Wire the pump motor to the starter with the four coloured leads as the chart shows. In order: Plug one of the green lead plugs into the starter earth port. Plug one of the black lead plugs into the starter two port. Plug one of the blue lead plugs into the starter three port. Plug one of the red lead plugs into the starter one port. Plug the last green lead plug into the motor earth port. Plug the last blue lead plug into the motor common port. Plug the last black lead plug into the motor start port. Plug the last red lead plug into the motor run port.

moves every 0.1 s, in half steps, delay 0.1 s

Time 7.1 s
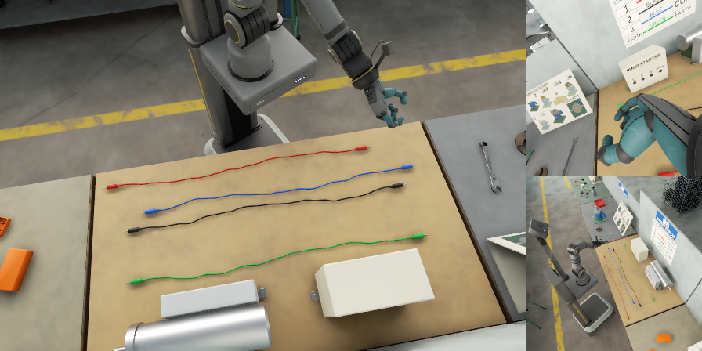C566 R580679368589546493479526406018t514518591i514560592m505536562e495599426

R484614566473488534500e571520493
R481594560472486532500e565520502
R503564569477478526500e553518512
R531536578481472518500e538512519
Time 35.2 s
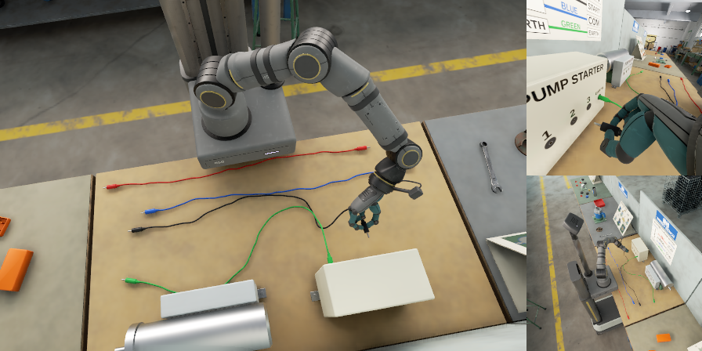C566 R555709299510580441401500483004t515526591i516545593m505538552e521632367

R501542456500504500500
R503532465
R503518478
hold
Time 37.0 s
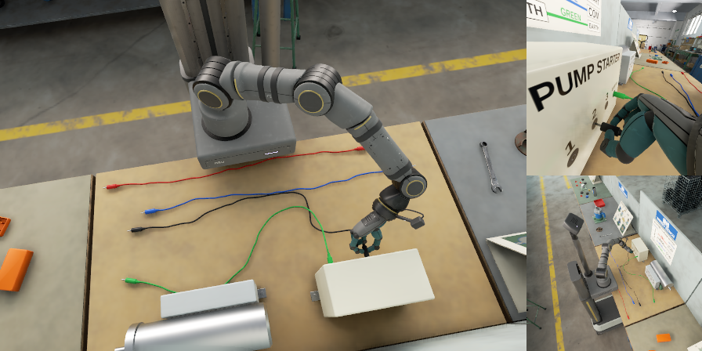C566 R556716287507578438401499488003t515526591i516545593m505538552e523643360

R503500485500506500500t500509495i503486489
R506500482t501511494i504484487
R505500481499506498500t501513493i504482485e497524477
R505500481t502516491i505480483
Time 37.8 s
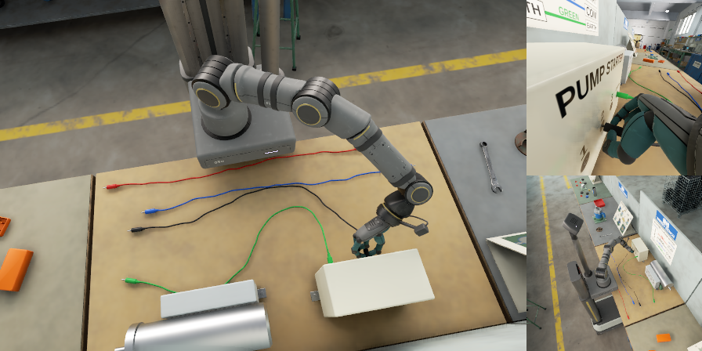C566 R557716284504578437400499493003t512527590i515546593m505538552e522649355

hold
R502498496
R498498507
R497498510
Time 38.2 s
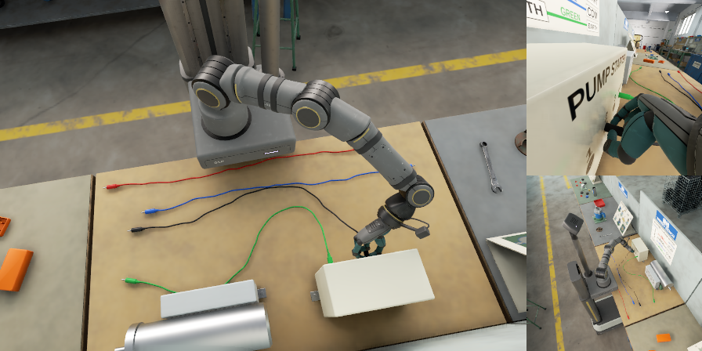C566 R557716283504578437400499493002t512527590i515546593m505538552e522649355

R497498510
hold
R499498506
hold
hold
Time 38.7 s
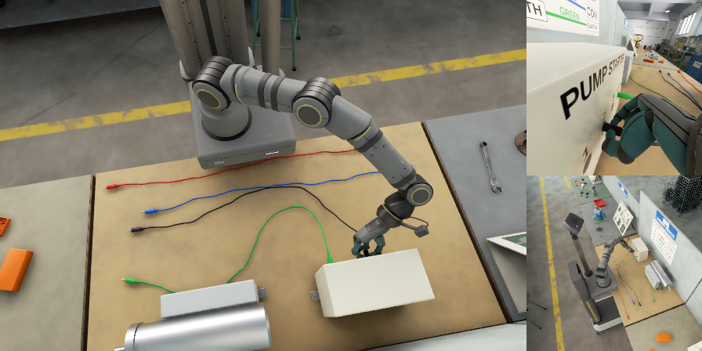C566 R557716284504578437400499493003t514527591i515546593m505538552e522648356

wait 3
R500498500t503517490i505481485
R499498496t501507496i502492495
R499498493t500499500i500501500
R499496496t500498500
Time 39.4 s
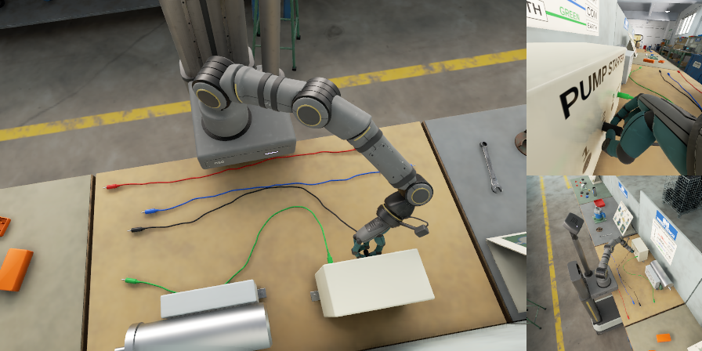C566 R557716283504578437400499493003t513527590i516547594m505538552e522648356

R498480501500498500500i499501499
R501460512499494498500t500497500i499501499
R508438527500484497500t500495500i499505499m500500501
R515432544499472496500i499508499m500499504
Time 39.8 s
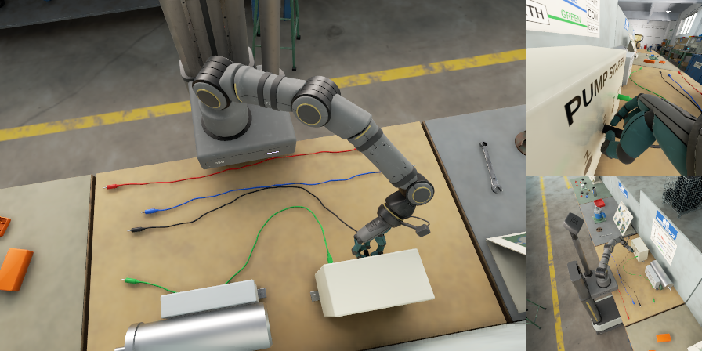C566 R558711285506577437401500490008t513523590i515550593m505538552e521642357

R519438554499462496500t501499500m500499505
R524450560496456495500m500500505
R526464559496454495500t500497500i499506500m500500505e476428557
R527474557496454495500m500499504
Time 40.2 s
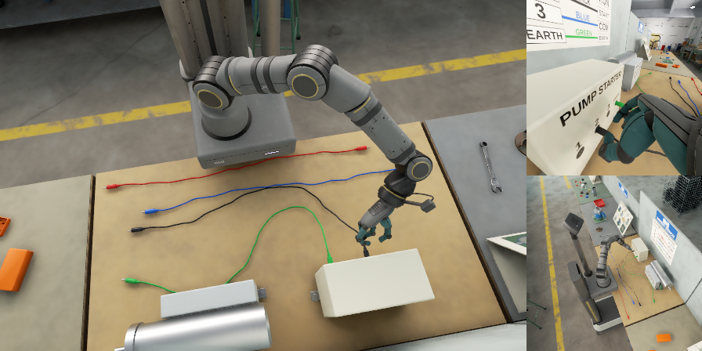C566 R562703293521576439405502470013t514521591i514556592m505538558e517627366

R526482556498454497500t500497500m500499504
R529486556498454497500
R528490555496454495500
R528494555498454494500
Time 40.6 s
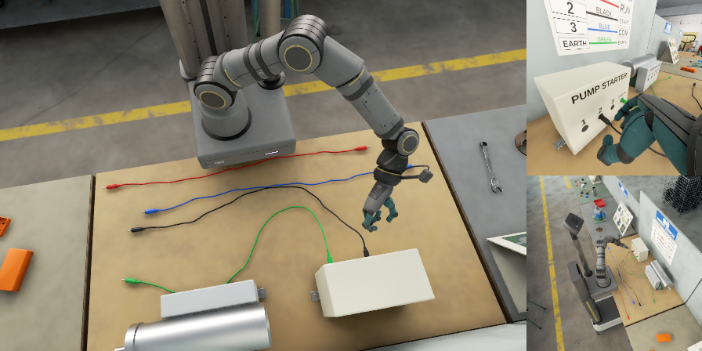C566 R568699304540574446418503443018t514518591i514561592m505537562e513619373

R526496553498454494500
R526500553498454494500
R528504552496454495500
R527506550496454495500
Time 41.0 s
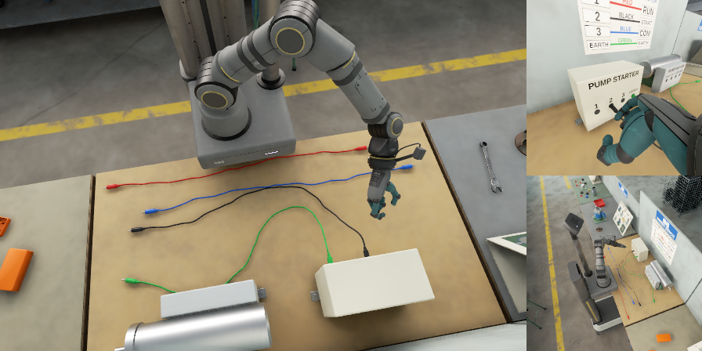C566 R572699312553572456433504426018t514518591i514561592m505537562e509614378

R526508549496454495500
R526512549498452494500
R526516549498452494500e494494525
R526520549499452496500
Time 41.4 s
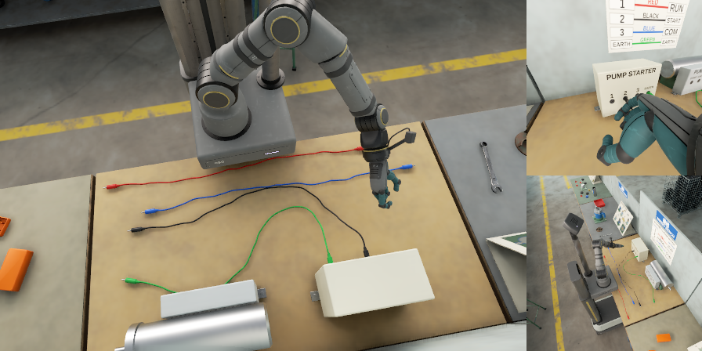C566 R577701321565570471456504411018t514518591i514561592m505537562e507612381

R526522549498454497500
R524524547498454497500
R524528547496454495500
R524530547496452495500
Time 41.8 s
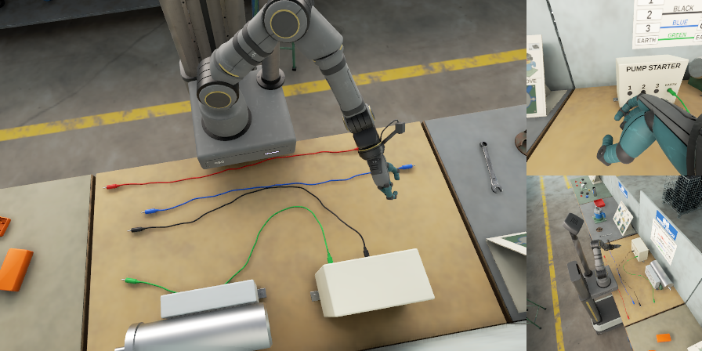C566 R582704330572568488481503402018t514518591i514561592m505537562e507613383

R526534549498452494500
R530534551498454494500
R530536551498456494500
R530536551498460494500
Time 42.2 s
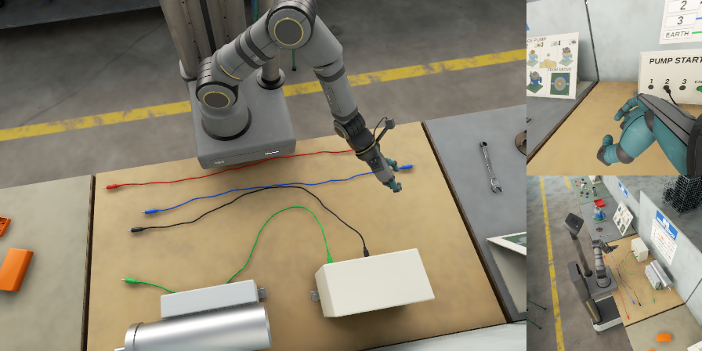C566 R586710339575566506507502400018t514518591i514561592m505537562e510615378

R527538550499464496500
R526538549500470497500
R522536541499478498500
R518532532499486498500
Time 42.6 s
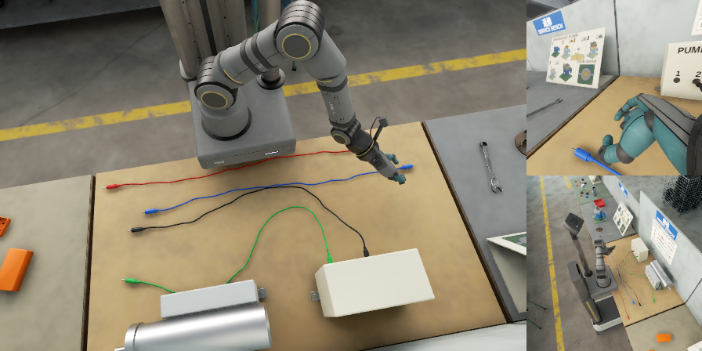C566 R591717348574564521527501404018t514518591i514561592m505537562e514620376

R510522520
hold
hold
hold
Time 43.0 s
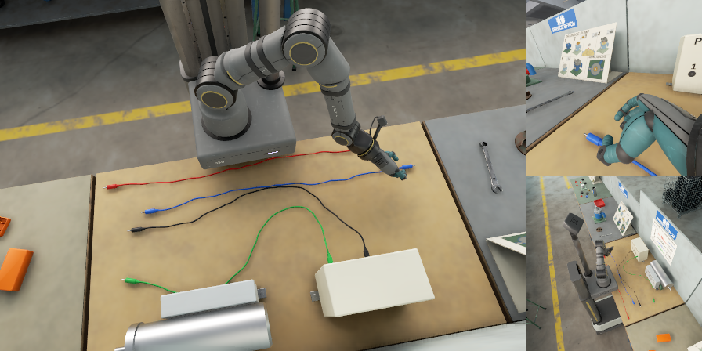C566 R593720351573564524531500405018t514518591i514561592m505537562e516622376

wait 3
R515508503
R533518510
R544530514
R544538514e532546515
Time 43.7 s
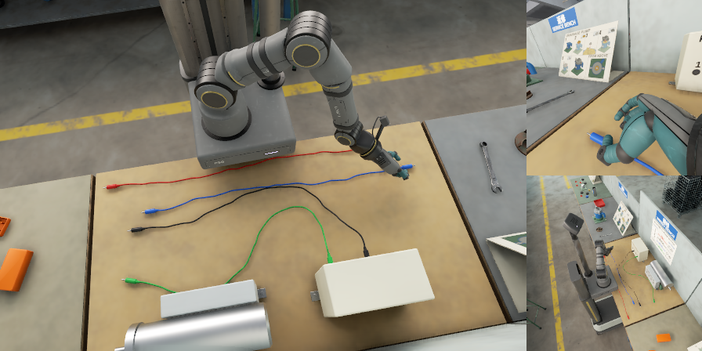C566 R598723353573564524531500405018t514518591i514561592m505537562e518625376

R533540510
R525540509t500503500i500497499
R514534502t501505500i501494500
R506528501
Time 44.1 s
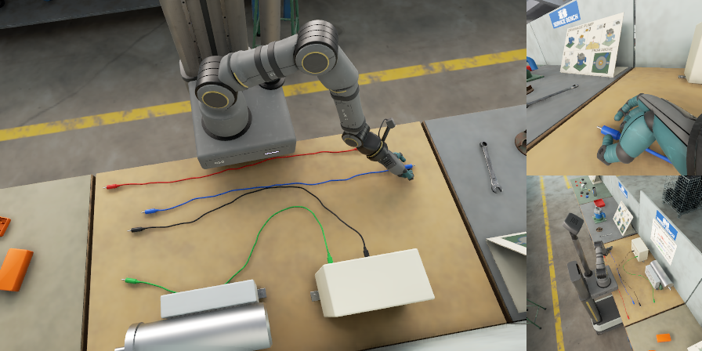C566 R602729354573564524531500405014t514520591i514558592m505537562e523632378

R502516499t500503500i500495500
Rt500502500i501494500
Rt500502500
Rt500503500i501495500
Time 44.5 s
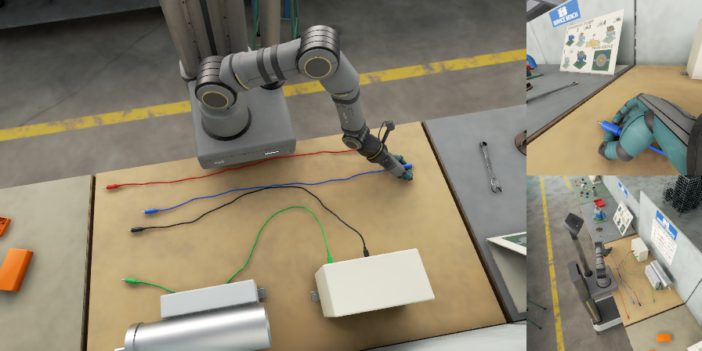C566 R602731354573564523531500405007t515524591i515551592m505537563e523634378

Rt499498500i500495500
Ri500495500
Rt499501499i500498499
Rt500507498i501496497m500500498
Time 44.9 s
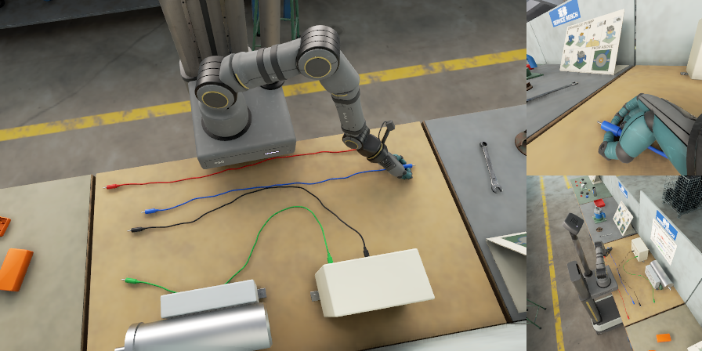C566 R603731354573564523531500405006t515523590i515547592m505537562e523634378

Rt501511496i502493495m500500497
Rt501511496i502492495
R498486501t501512495i502490494m500500497
R498470501
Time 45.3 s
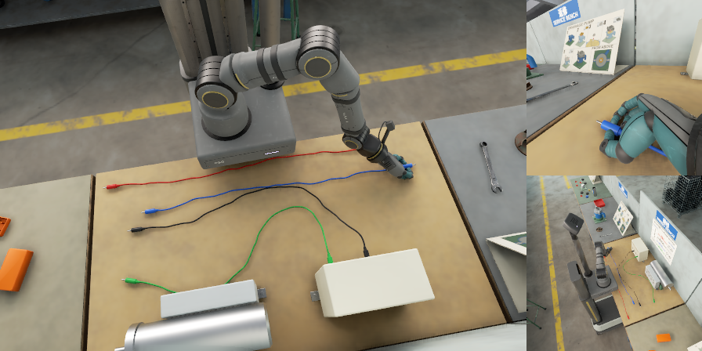C566 R602731354573564523531500405004t515525590i516547591m505538560e523634378

R499452498t501510496i501492496m500500497
R498448497t500507497i501494497
R498460497m500500498
R499478498m500500498
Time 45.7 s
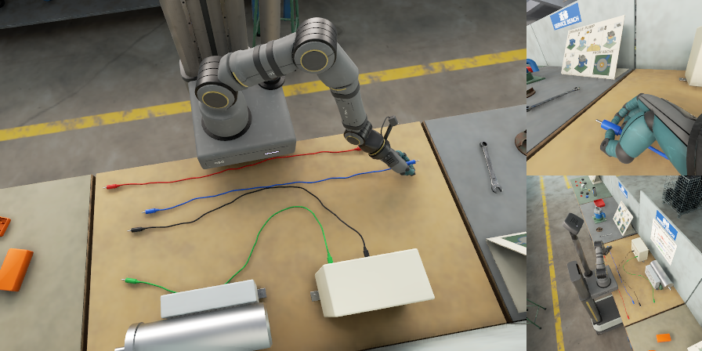C566 R602723354573564524531500405003t515526590i515547592m505538557e520628378

Rm500500498
hold
Rm500500498
hold
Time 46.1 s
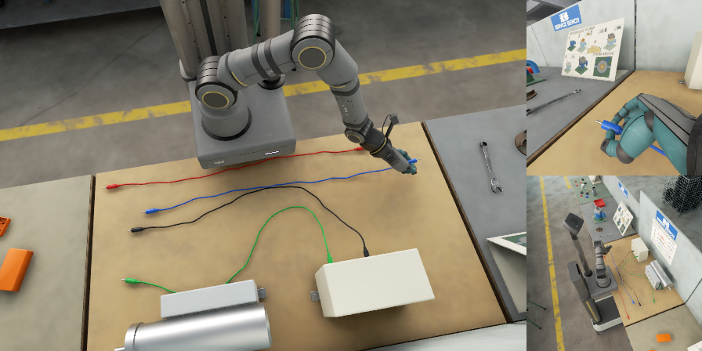C566 R603723354573564524531500405003t514527590i515547592m505538555e520628378

R491486492500502500500t501510496i502489493m500500498
R478462479500506500500i502490494
R459440461501514502500t502510496i502490493
R441430447502526503500
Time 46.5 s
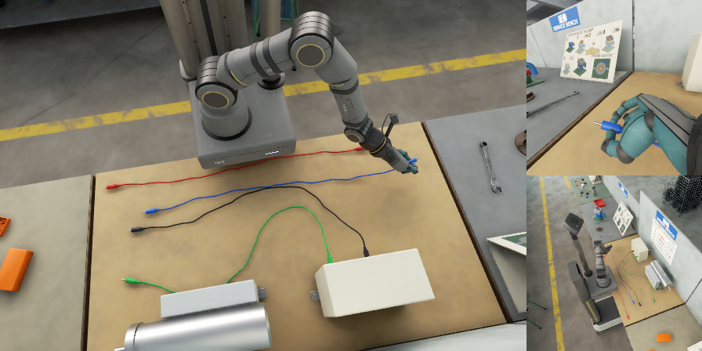C566 R600718352574564521528500404003t514527590i517547592m505538553e517624378

R430436440504538505500
R429446442504544505500t503512495i503488492e460454534
R432460446505546506500t502515493i503486490
R436470448505548506500t503517491i504484488
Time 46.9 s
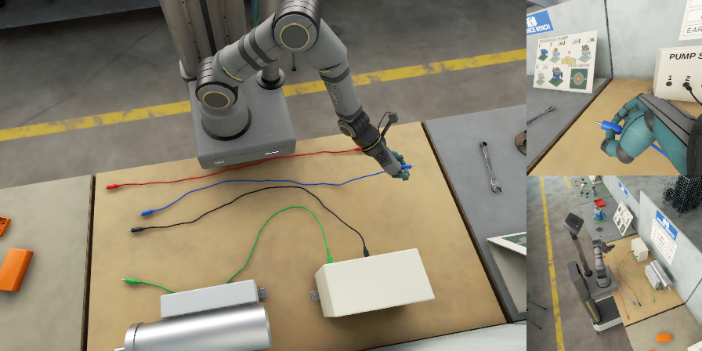C566 R588708341575566504503503400003t515527590i516547592m505538553e510615382

R440478450503548508500t503519490i504482487
R442482452502548506500t504520488i505481484
R444486455502548506500t503521487i505480483
R445490456504548505500
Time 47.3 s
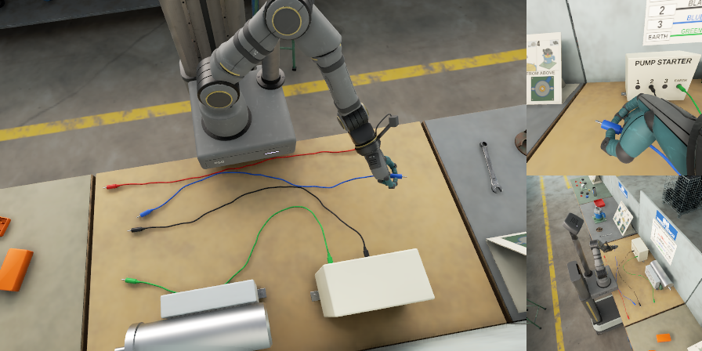C566 R580705333572568487479504402002t515528589i515547592m505538553e507612385

R447492458505548506500t503521488
R447494458505548506500t503519490i505481485
R447494458503548508500t502515492i504484488m500500499
R449496458502548506500t501511495i503487491m500501498
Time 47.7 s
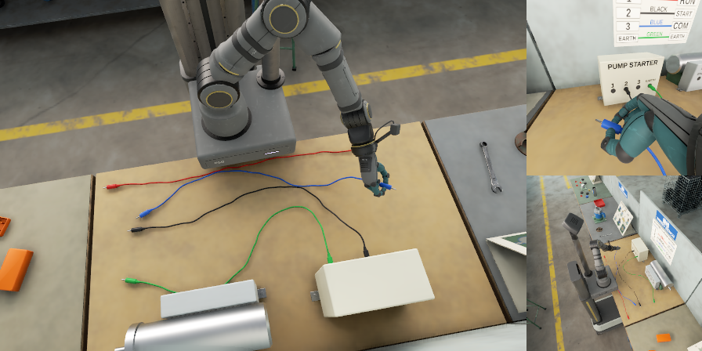C566 R570704325562572468450505413002t515528589i515547592m505538552e506611385

R449498458502548506500t501508496i502490493m500500499
R449498458504548505500t501508497
R449500458505548506500
R451500457505548506500
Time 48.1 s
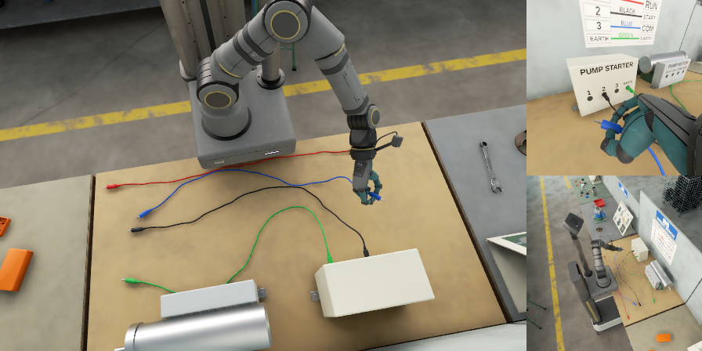C566 R562704318551574456431505428003t515527590i518547592m505538552e507612382

R451500457505548506500
R451500454504548505500
R450502453502548506500e518522478
R452504452502548506500e521526475
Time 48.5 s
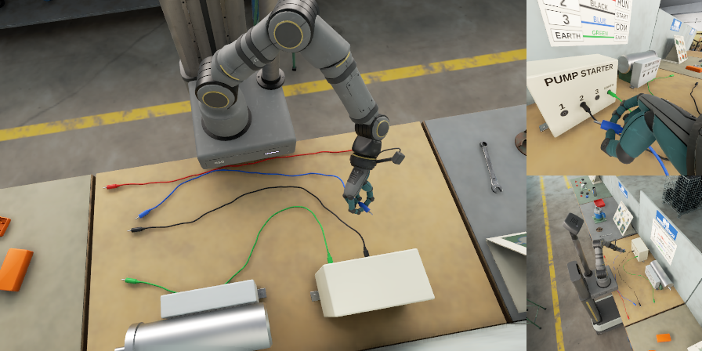C566 R554705311535576446414504449003t514527590i518547592m505538552e510615377

R453506450503546508500e523530471
R455508449504546505500t503510496i500489493m500500501
R460516445504542505500
R464528442504538505500
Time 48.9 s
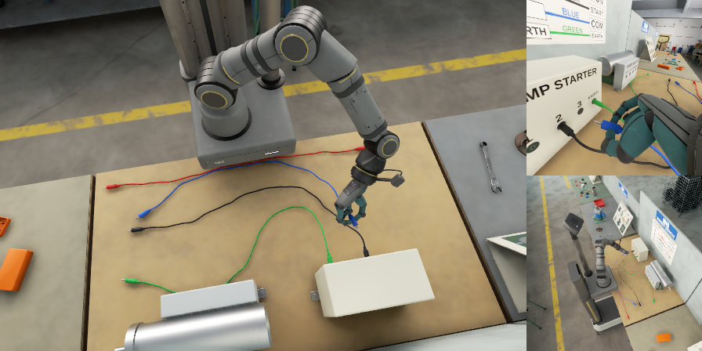C566 R546706302517578440403501474003t515527590i516546591m505538552e513620372

R476538440502526503500
R488546443501516502500i502490494
R499544450
R503538459
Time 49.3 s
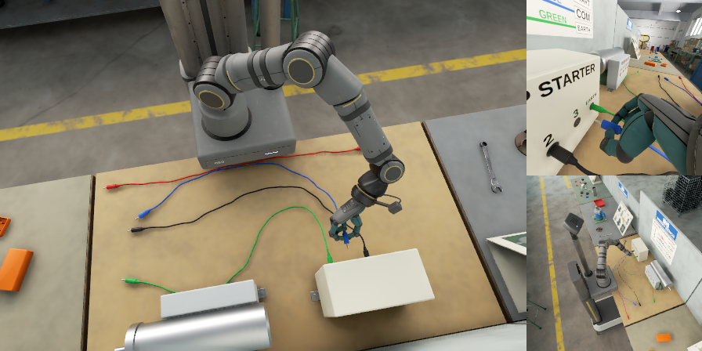C566 R544714292508579439401500486003t516527590i516547592m505538553e518629365

R503526472
R500514484
hold
hold
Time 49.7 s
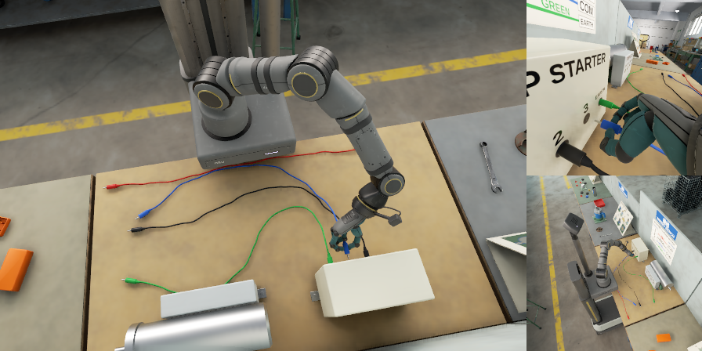C566 R544717289508579439401500486003t516527590i517547592m505538553e519632362

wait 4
R499500493500498500500
R500502487497496500500
R501502482
R499500483
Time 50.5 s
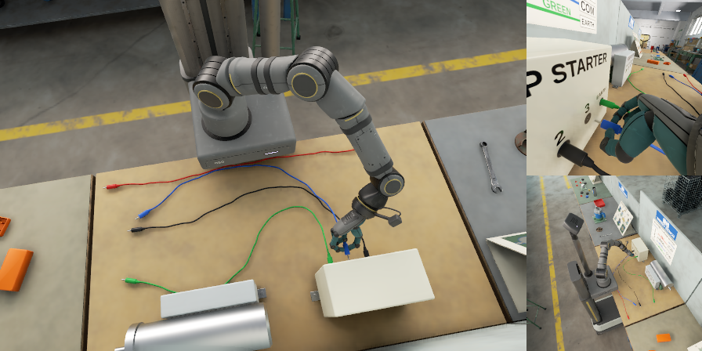C566 R544717288509579439401500485003t516527590i517547592m505538553e519633362

R500500484
R500500487
R500500487
R500498487t501509497i501489493
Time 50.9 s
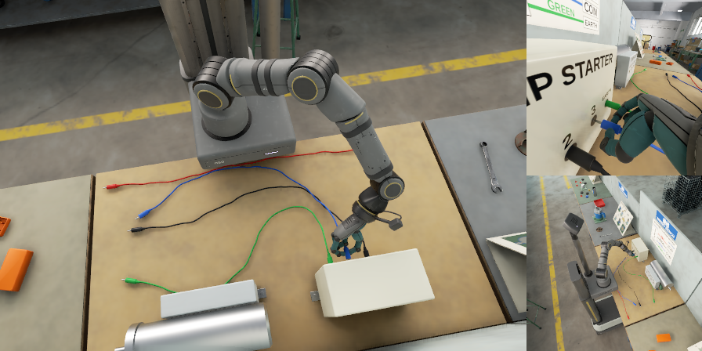C566 R545717286509578438401500484003t516527590i517547592m505538553e519634361

hold
hold
Rt502512495i502487490
Rt503514494i503485489
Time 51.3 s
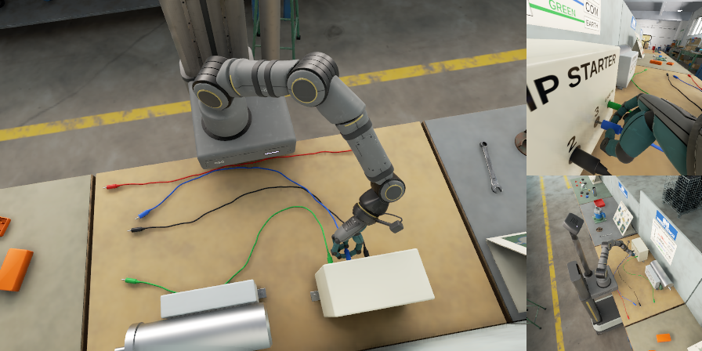C566 R545717285509578438401500485003t515527590i516547592m505538553e519634360

Rt503516492i503484487
Rt503519490i504483486
Rt504521489i505481484
R499500496t504521488i505480483
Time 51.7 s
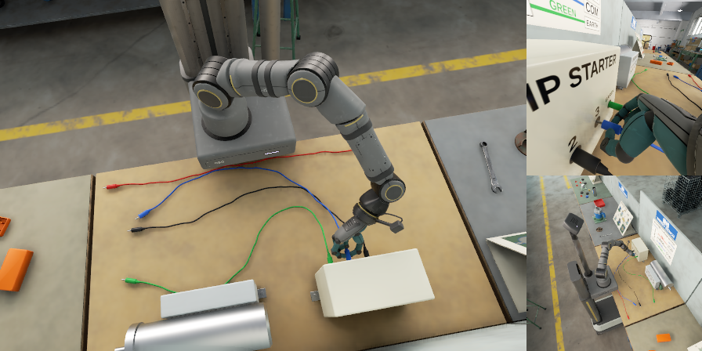C566 R545717284509578438401500484002t515527590i516546591m505538553e519634360

R503500490500504500500
R504500486500506500500
R506500482500508500500
R505500481500506500500
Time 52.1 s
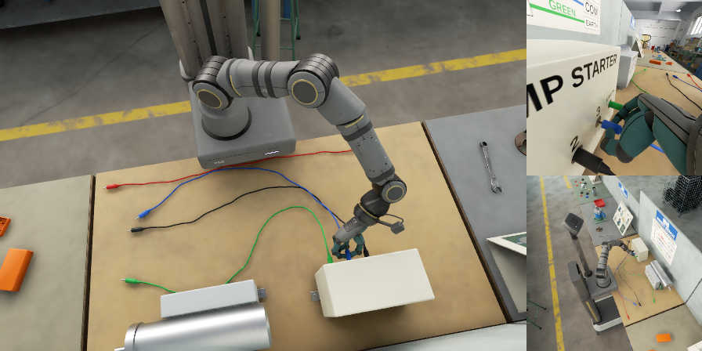C566 R546717284508578438401499487002t516528589i516547591m505538553e520636359

R504498479
R504498476500504500500
R505498473
R505498473t502520488i505479483
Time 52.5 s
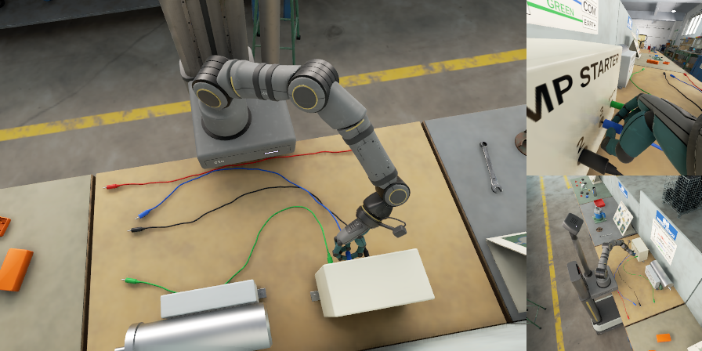C566 R546717283506578438401499489002t515528589i515547592m505538553e520638358

hold
R501498489
R499498498
R498498504e504494515
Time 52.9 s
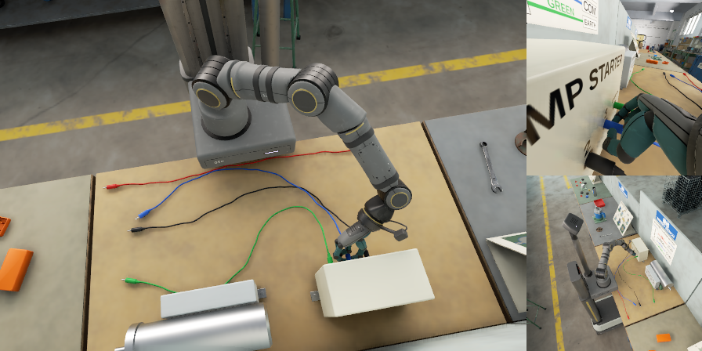C566 R546717281506578438401499490001t514529589i515548592m505538553e520639357

R498498507e501492514
hold
hold
hold
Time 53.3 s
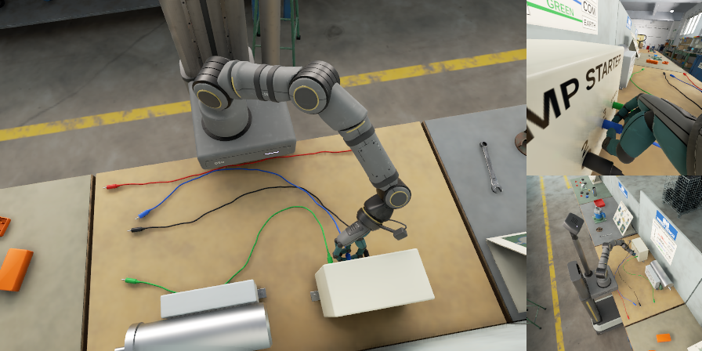C566 R546717282506578438401499490001t514529589i516547592m505538553e520638358

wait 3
R499498498t501511494i502488493
R499498496t499500500i500499500
Rt500499500i500501500
R499496496t500498500
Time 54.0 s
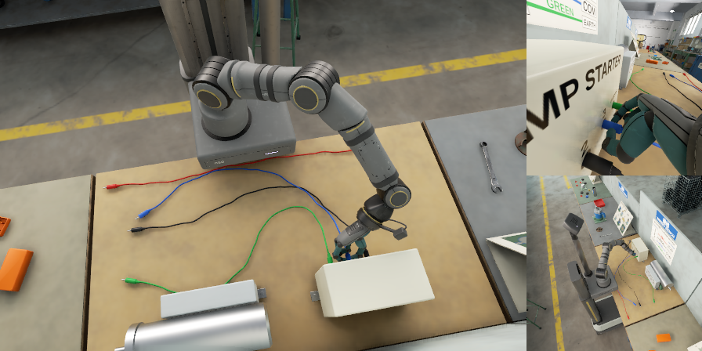C566 R546717282506578438401499490004t514527590i516549593m505538553e520638358

R498478501499498498500t501498500i500501499
R500456513500494497500t500497500i499502499
R503434536500484497500t500495500i499506499m500499504
R504424560498472497500t500498501m500498506
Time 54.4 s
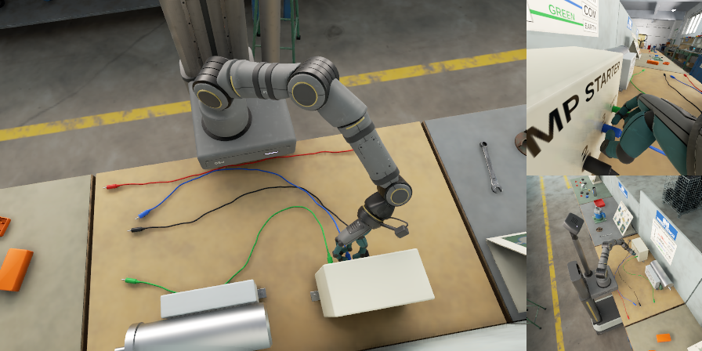C566 R546711283509578438401501487008t514524590i515552592m505538554e518633360

R506430579498462497500m500498506
R508444588496456495500t500498500i499504500m500500505
R509462589496454495500t500495500i499505500m500501504e453424570
R509474589496452495500e452438566
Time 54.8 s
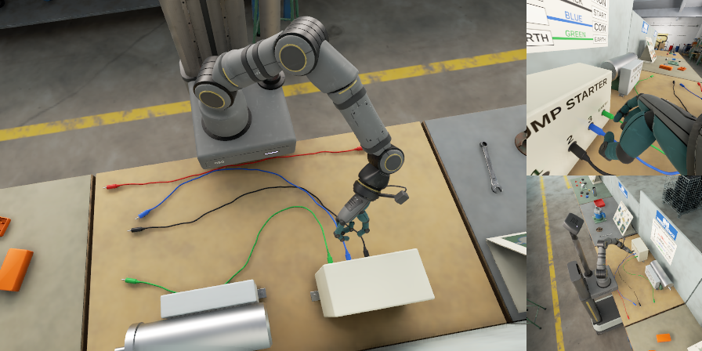C566 R548701299527576441408503461015t514520590i514559591m505537561e511617372

R511484588496452495500
R511490588496452495500
R511494585496452495500
R511498585496452495500
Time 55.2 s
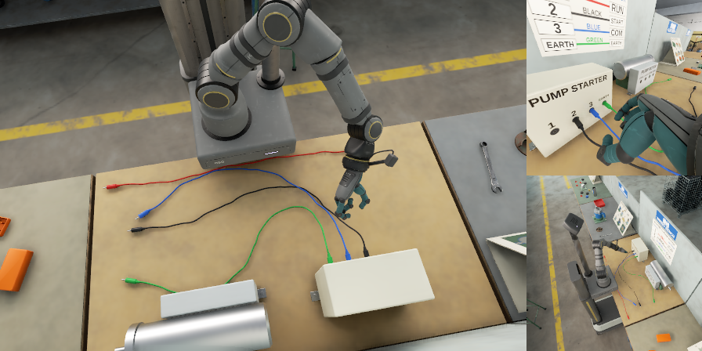C566 R550699312543574448420504440018t514518590i514560591m505537562e502609380

R512502583496452495500
R512506583496452495500
R510512581495452494500
R512516580497452492500
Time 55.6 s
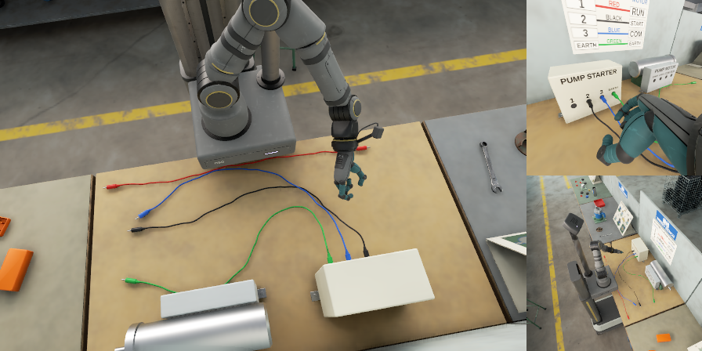C566 R553700327558571460440504420018t514518590i514560591m505537562e496605385

R511520578498452494500
R511524575498452494500
R514528576496452495500
R518532575496452495500
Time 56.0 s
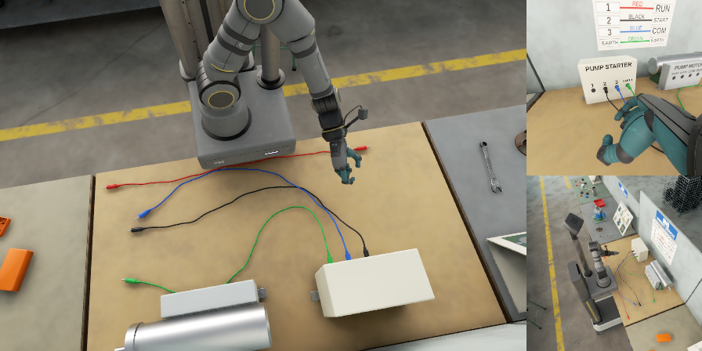C566 R556704342570568478468503405018t514518590i514560591m505537562e494604387

R522536577496452495500e527516525
R526540579496452495500
R525542580496454495500
R520544581496456495500
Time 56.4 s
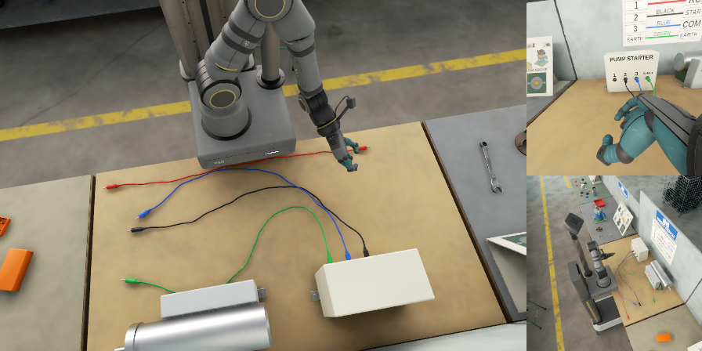C566 R560711356575566496494501400018t514518590i514560591m505537562e499607391

R511544575498464494500
R503542569499470496500
R496538557500480497500
R492532542
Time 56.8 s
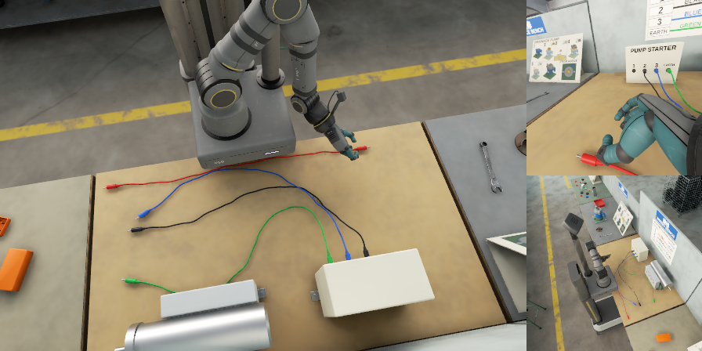C566 R561717367576564507509500400018t514518590i514560591m505537562e506612395

R491520525
R496510511500498500500
hold
hold
